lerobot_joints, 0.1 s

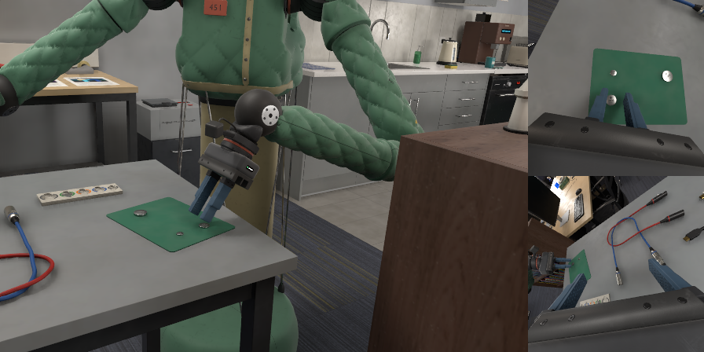R joints 21 48 -10 106 -96 70 -8, 786 -369 172, 45 66 -60, 58 -73 -37, 110. L joints 30 32 -43 115 -139 76 8, 723 51 31, 40 -40 -82, -71 -71 0, 29. Torso joints 759. Camera 1511 222 372, -95 -8 -32, -10 99 6
{"right_j1.pos": 21.3, "right_j2.pos": 47.7, "right_j3.pos": -9.6, "right_j4.pos": 106.4, "right_j5.pos": -96.1, "right_j6.pos": 69.5, "right_j7.pos": -7.6, "right_grip.pos": 100, "left_j1.pos": 29.8, "left_j2.pos": 31.6, "left_j3.pos": -43.3, "left_j4.pos": 115.3, "left_j5.pos": -139.3, "left_j6.pos": 76.5, "left_j7.pos": 8.4, "left_grip.pos": 26, "t1.pos": 758.9}

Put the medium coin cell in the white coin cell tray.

{"right_j1.pos": 21.3, "right_j2.pos": 47.7, "right_j3.pos": -9.6, "right_j4.pos": 106.4, "right_j5.pos": -96.1, "right_j6.pos": 69.5, "right_j7.pos": -7.6, "right_grip.pos": 100, "left_j1.pos": 29.4, "left_j2.pos": 32.0, "left_j3.pos": -43.3, "left_j4.pos": 114.6, "left_j5.pos": -139.3, "left_j6.pos": 75.4, "left_j7.pos": 7.7, "left_grip.pos": 26, "t1.pos": 758.9}
